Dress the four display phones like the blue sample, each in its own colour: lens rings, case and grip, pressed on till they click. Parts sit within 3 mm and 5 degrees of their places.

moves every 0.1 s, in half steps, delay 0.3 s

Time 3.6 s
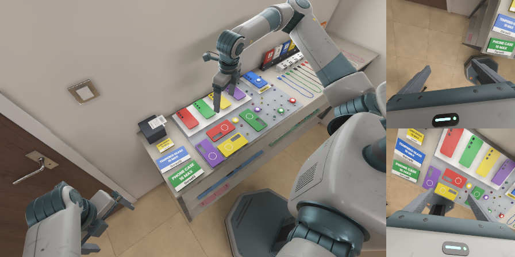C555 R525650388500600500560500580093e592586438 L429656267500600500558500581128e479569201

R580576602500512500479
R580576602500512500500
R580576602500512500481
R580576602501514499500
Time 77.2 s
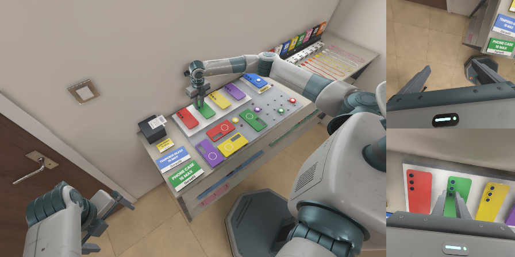C555 R496705430500600500582500558025e581640439 L429656267500600500558500581128e479569201

R632502438
R639508434
R640514432
R640514432
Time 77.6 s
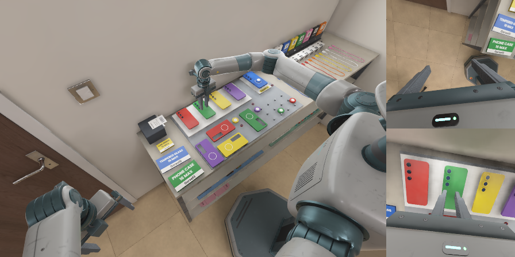C555 R505701426500600501582500557025e589639443 L429656267500600500558500581128e479569201

R640518432
R639520434
R637524435
R622524443
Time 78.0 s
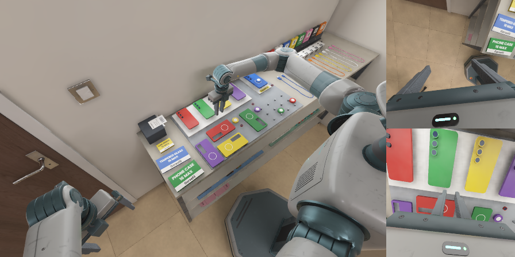C555 R529703414499600501582500558025e610642448 L429656267500600500558500581128e479569201

R598526453
R566520469
hold
R515506493
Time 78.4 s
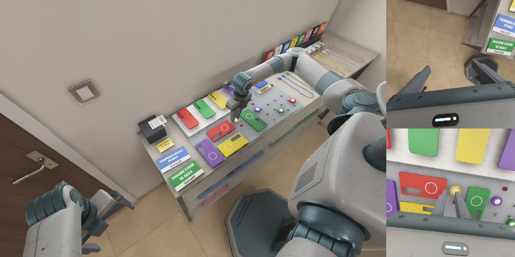C555 R548706405499600501582500557025e620644450 L429656267500600500558500581128e479569201

hold
hold
hold
R503512497
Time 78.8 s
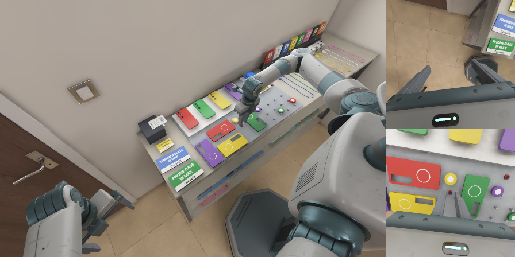C555 R556709402500600500582500557025e626646450 L429656268500600500558500581128e479569201

R501522496
R501528496
R501524499
hold
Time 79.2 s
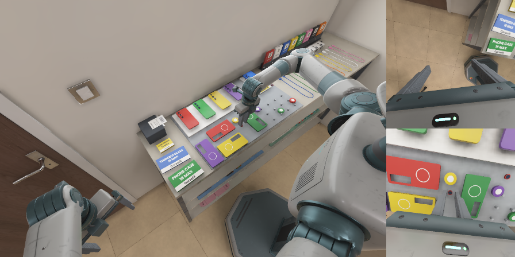C555 R556710401500600500582500557025e626646450 L429656267500600500558500581128e479569201

hold
R501502499
R501500499500502500481
hold
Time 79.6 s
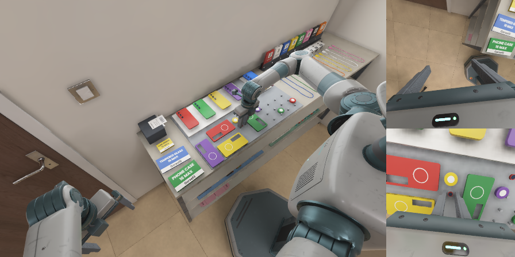C555 R556714401500600500582500557025e626648449 L429656267500600500558500581128e479569201

hold
hold
R503496500
R499480501
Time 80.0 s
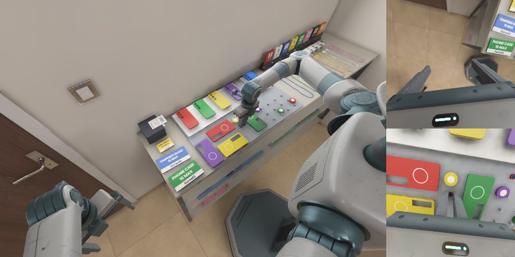C555 R556714401500600500582500557014e626648449 L429656267500600500558500581128e479569201

R489464503
R454456511
R417458517
R384466525
R373472528
R368476531
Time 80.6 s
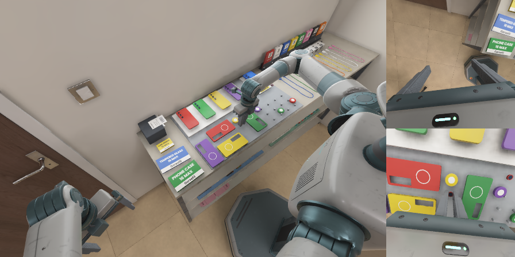C555 R552709402500600500582500557014e621646449 L429656267500600500558500581128e479569201

R369480529
R368482531
R368486531
R366488532
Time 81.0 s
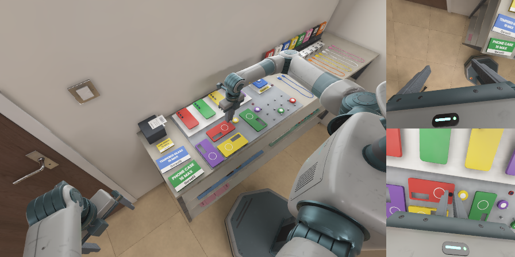C555 R532705406501600499582500557014e604645447 L429656268500600500558500581128e479569201

R366490532
R366490532
R366492532
R368492531
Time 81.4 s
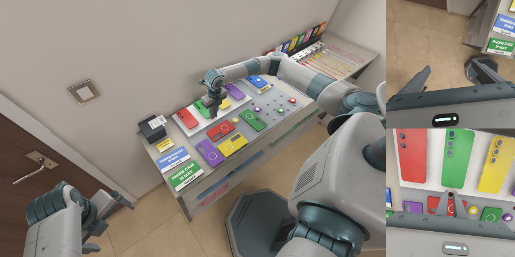C555 R513703411501600499582500557014e591644443 L429656267500600500558500581128e479569201

R369494532
R369498532
R375500532
R399504525
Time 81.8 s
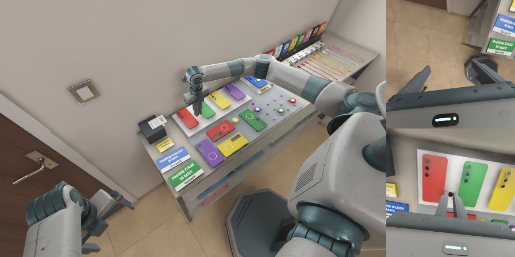C555 R489702416501600499582500557014e569640432 L429656267500600500558500581128e479569201

R427506518
R461506512
hold
hold
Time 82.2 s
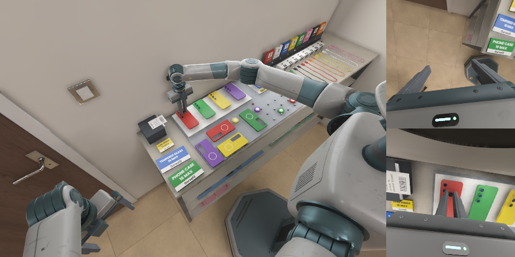C555 R469702420501600499582500557014e553636419 L429656267500600500558500581128e480569201

hold
hold
hold
R501504499
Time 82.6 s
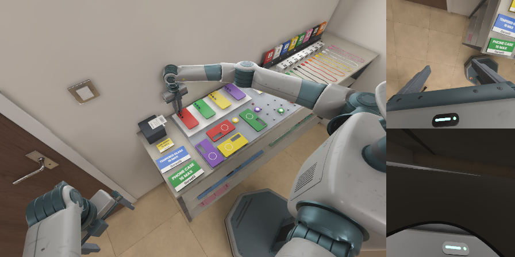C555 R466703422500600500582500557014e551636416 L429656267500600500558500581128e480569201

R503512500
R503518500
R503520500
R503524500
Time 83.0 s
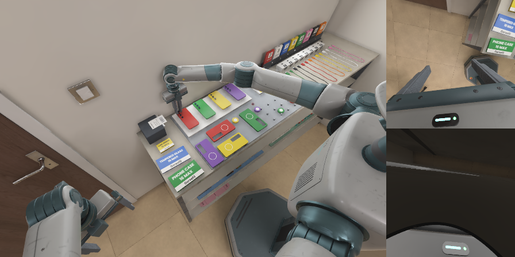C555 R465704421500600500582500557014e551636416 L429656267500600500558500581128e480569201

R503526500
R503530500
hold
R503512500
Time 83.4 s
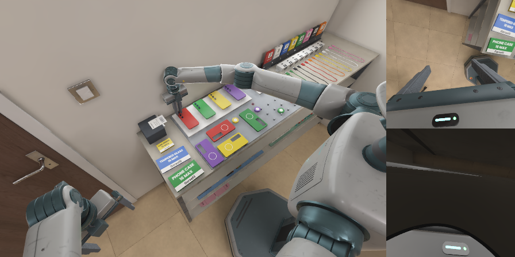C555 R465706421500600500582500557014e551637416 L429656267500600500558500581128e479569201

R503496500
R503492500
hold
hold
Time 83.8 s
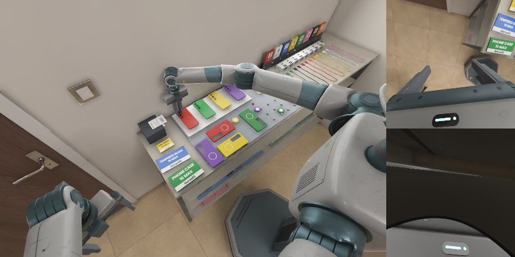C555 R465706421500600500582500557014e550637415 L429656267500600500558500581128e479569201

hold
hold
hold
R503494500500498503511
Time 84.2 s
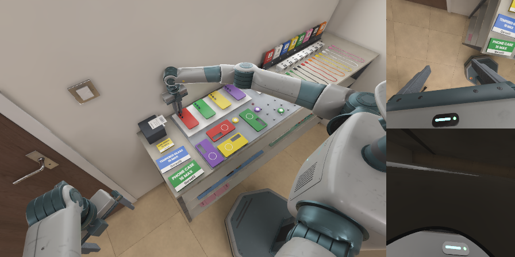C555 R465706421501600500582499557014e551637416 L429656267500600500558500581128e480569201

R501496501
R503500500
R503502500500500500500
R506490500
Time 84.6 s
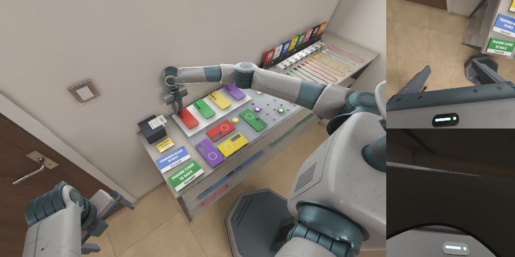C555 R465705421500600500582500557025e551637416 L429656267500600500558500581128e480569201

R510472501
R535462506
R574464513
R611474521
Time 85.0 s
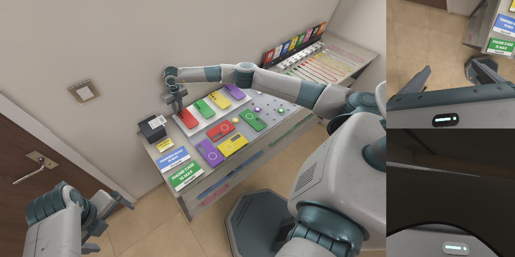C555 R465704421500600500582500557025e551636417 L429656267500600500558500581128e480569201

R633484523
R643494524
R643498524
R642502523
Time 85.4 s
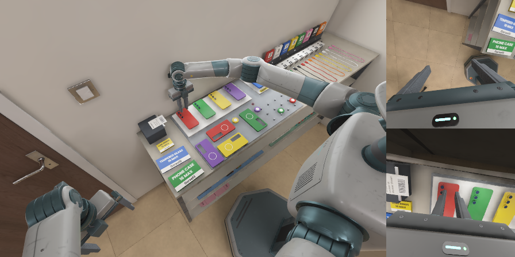C555 R479699424499600501582500557025e565636429 L429656267500600500558500581128e480569201

R642502523
R645506523
R643506524
R643506524
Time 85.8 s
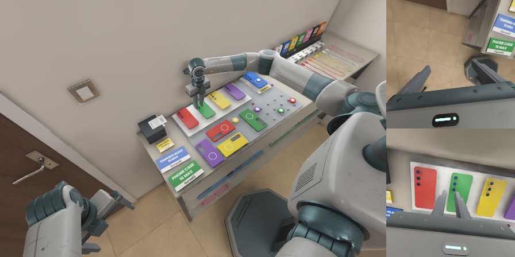C555 R501699428499600501582500557025e585638441 L429656267500600500558500581128e480569201

R643508524
R643508524
R640510524
R640512524
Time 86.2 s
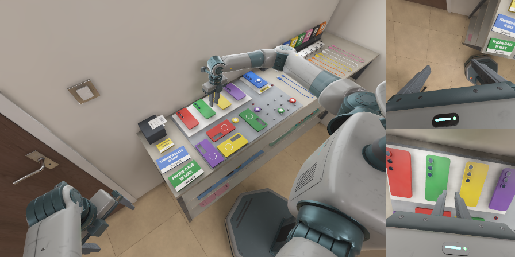C555 R523701432499600501582500557025e607639448 L429656267500600500558500581128e479569201

R639512523
R639514523
R640514521
R638518521
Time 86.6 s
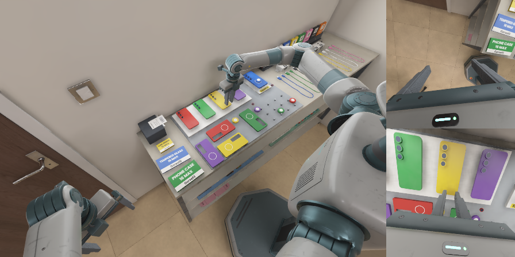C555 R542702435499600501582500557025e624639451 L429656267500600500558500581128e479569201

R635522522
R618524519
R591524515
R558520509
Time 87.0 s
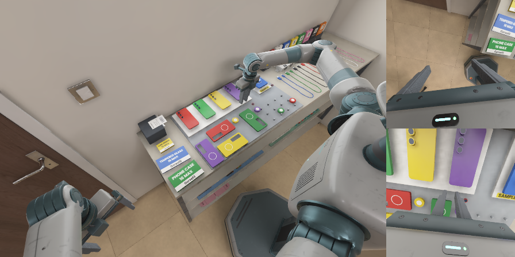C555 R567705440499600500582500557025e652636449 L429656268500600500558500581128e479569201

hold
hold
hold
hold
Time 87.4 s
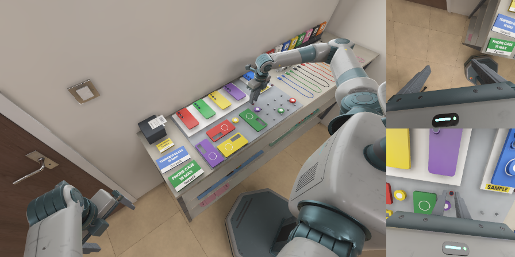C555 R578709442499600500582500557025e663634447 L429656268500600500558500581128e479569201

hold
R503510497
R503522494
R503528494
R501524496
hold
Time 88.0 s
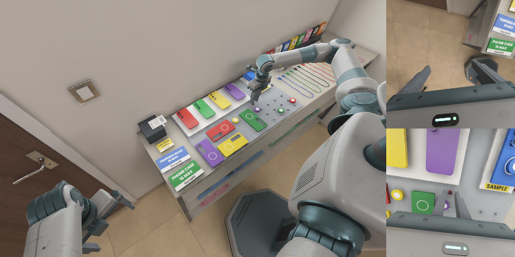C555 R579709442500600500582500557025e664634446 L429656268500600500558500581128e479569201

R501506499
hold
R501500499500500500481
hold
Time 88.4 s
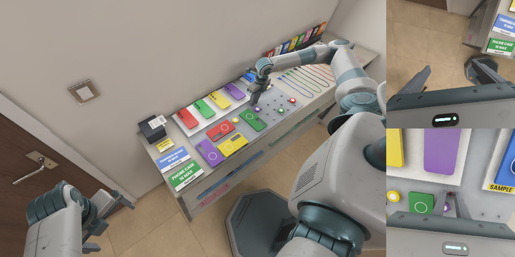C555 R579714441500600500582500557025e663635446 L429656268500600500558500581128e479569201

hold
hold
R499496499
R494478497
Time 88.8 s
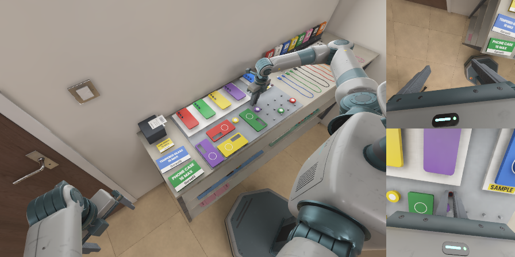C555 R579714441500600500582500557014e663635446 L429656268500600500558500581128e479569201

R483460495
R447450488
R409452479
R376460473
R361470469
R357476467e345520514
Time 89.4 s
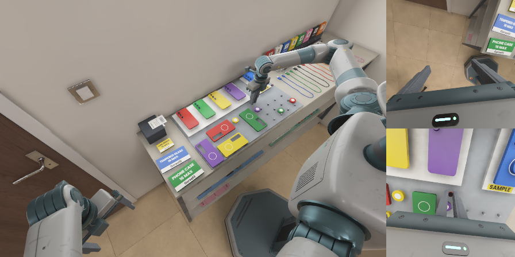C555 R575709440500600500582500557014e657636448 L429656268500600500558500581128e479569201

R357480467e345516506
R355482469e344512497
R355486469e347512489
R354490467e347508480
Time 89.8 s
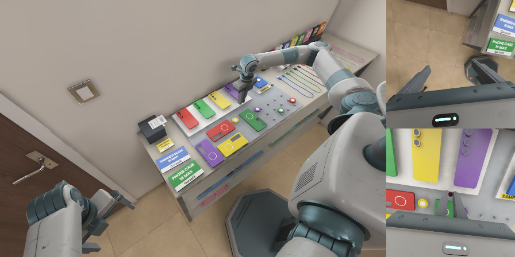C555 R552704436501600500582500557014e633639451 L429656268500600500558500581128e479569201

R354492467
R354492467
R355492469
R355494469
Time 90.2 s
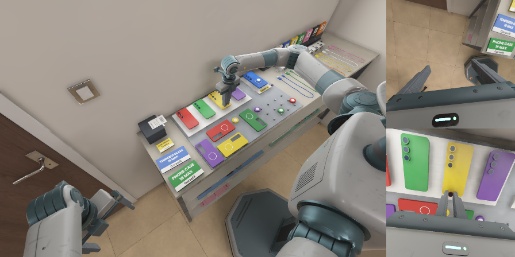C555 R532702431501600500582500557014e615641450 L429656268500600500558500581128e479569201

R355496469
R355498469
R355498469
R357502467
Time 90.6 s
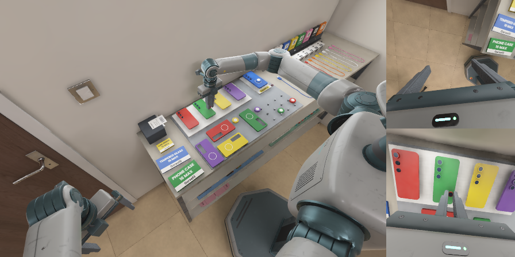C555 R506701426501600500582499557014e586640441 L429656267500600500558500581128e479569201

R362502470
R388506475
R419508483
R453508491
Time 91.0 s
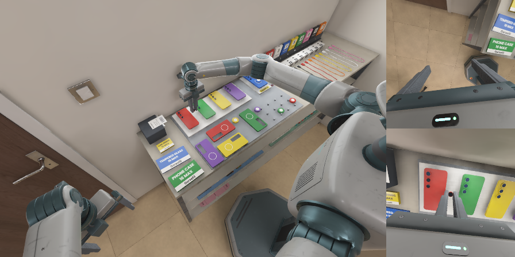C555 R482701420501600499582499557014e564638428 L429656267500600500558500581128e479569201

hold
hold
hold
R503498500
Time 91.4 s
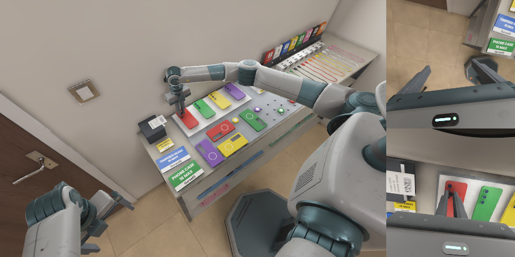C555 R469703417501600500582499557014e554637420 L429656267500600500558500581128e479569201

hold
R503500500
R503506500
R503512500
